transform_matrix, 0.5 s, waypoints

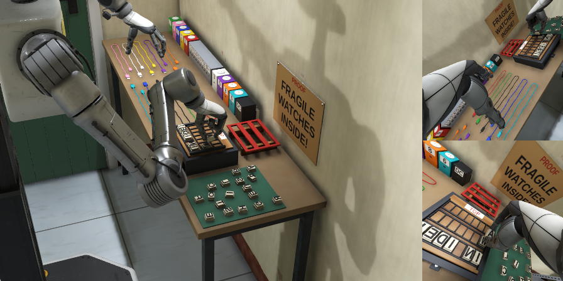R 527 -43 110, -6 0 -100, 100 -1 -6, 10, tips 16 33 134, 17 70 135, 7 48 68, -11 47 60. L 424 360 238, 0 0 -100, -91 42 0, 104, tips 9 10 133, 25 -112 135, 6 -113 135, -11 -113 131. Base. Camera 38 -1388 1048, 29 78 -56, 94 -34 0
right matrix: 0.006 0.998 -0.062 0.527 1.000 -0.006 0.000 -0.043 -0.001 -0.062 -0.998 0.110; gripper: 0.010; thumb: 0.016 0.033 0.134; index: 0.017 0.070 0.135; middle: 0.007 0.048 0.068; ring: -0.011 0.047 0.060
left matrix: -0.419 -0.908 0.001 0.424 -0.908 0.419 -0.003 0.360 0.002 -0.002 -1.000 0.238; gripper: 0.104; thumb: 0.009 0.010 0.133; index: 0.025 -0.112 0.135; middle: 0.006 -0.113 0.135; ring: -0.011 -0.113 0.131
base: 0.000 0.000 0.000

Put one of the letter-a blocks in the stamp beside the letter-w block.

right matrix: 0.001 0.997 -0.072 0.514 1.000 -0.001 0.002 -0.022 0.001 -0.072 -0.997 0.104; gripper: 0.000; thumb: 0.017 0.041 0.132; index: 0.017 0.063 0.133
left matrix: -0.419 -0.908 0.001 0.424 -0.908 0.419 -0.001 0.359 0.001 -0.001 -1.000 0.238
